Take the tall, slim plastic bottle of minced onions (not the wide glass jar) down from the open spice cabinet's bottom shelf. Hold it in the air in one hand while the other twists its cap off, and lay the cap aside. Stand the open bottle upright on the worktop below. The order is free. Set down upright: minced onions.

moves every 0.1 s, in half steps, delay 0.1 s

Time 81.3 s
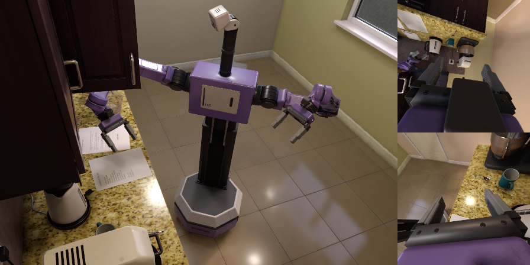C543 R433743480558564450434502425094e414707590 L592712475436563457555498416094e669729550

hold
R500500500498500499500
R499500497496502499500
R496498488489506494500
R492496474477512486500
R487494464465520480500
R481492456452526473500
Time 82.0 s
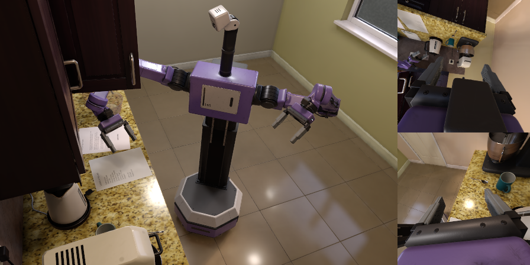C543 R432742477559556441430499428094e413711592 L593712475436563457555499416094e669729550

R474486458447534470500
R467480466444538466500
R461472478446544467500
R456468494448548466500
R447460512452552467500
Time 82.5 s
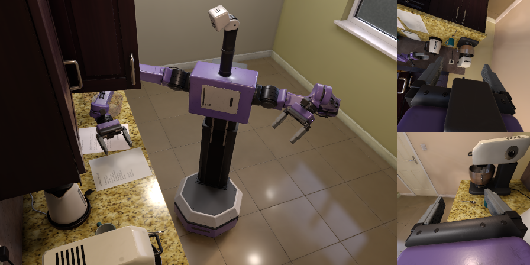C543 R426738470549518414414493450094e409725601 L592712475436563457555499416094e669729550

R442454529458554469493
R435448550463558471500
R430442569469560473493
R426434589475562475500
R420426608480564477493e537592597
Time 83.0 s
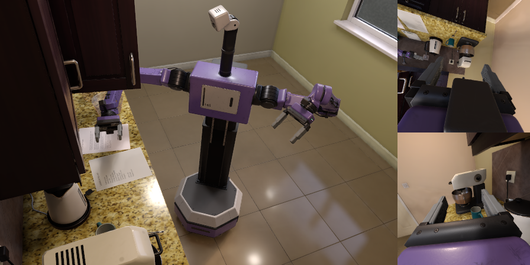C543 R414729479513488402401503486080e410742617 L592712475436563457555499416094e669729550

R414420623486566478500e542574594
R413416635491568482494e545556587
R413416642497566484500
R412412643501564485497
R412412643504560487500
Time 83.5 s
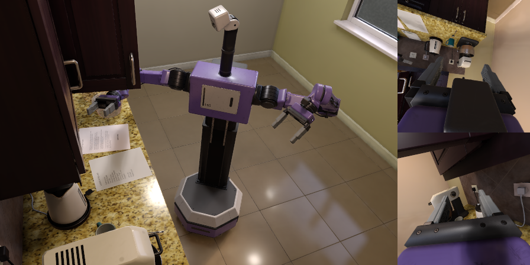C543 R397713504469483407406515529064e418753634 L592712475436563457555499416094e669729550

R414412644508558488500
R413412642515558488500
R413410642519558487500
R412408637522556486500
R411406635525556487500
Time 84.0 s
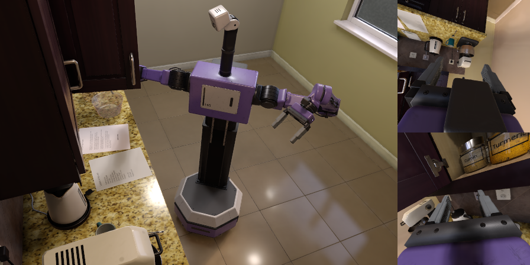C543 R380696532435495425425517564064e421750639 L592712475436563457555498416094e669729550

R407404631530556487500
R404402628535556484500
R409406615535552482500
R419416597535544482500
R439438568528534484500
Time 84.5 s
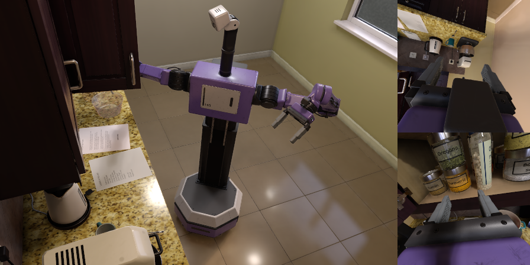C543 R363678556413516453453506588064e414737631 L592712475436563457555498416094e669729550

R461460542518522489500
R478478520
hold
hold
R498498499
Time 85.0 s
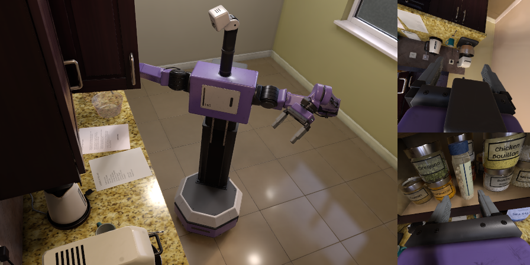C543 R358673562410524463462500593064e412733624 L592712475436563457555498416094e669729550

hold
hold
hold
R498500499
R490502499
R477504494
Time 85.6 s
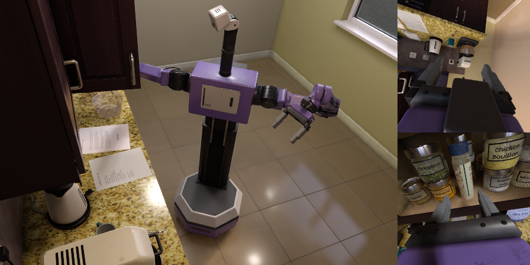C543 R357673561410524463462500593064e412733624 L592712475436563457555498416094e669729550

R449508487
R425510479
R408508471
R404506466
R412502466
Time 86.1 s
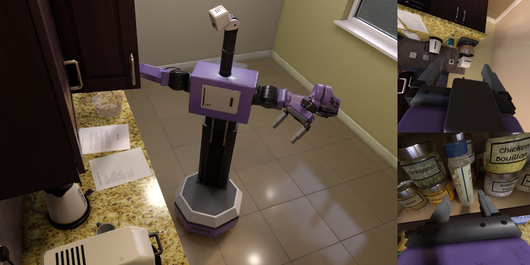C543 R346674558410524463462500593064e411732620 L592712475436563457555498416094e669729550

R424502468
R446500478
R465500486
R483498494
R492498497
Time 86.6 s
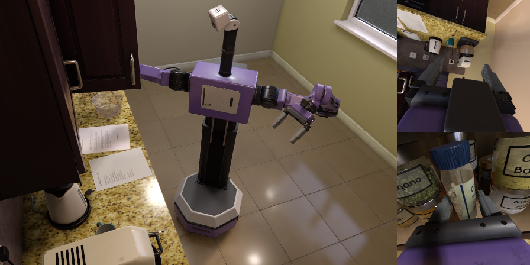C543 R333675553410524463462500593064e409730615 L592712475436563457555498416094e669729550

hold
R500500500500500500460
R500500500500500500460
R500500500500500500460
R500500500500500500490
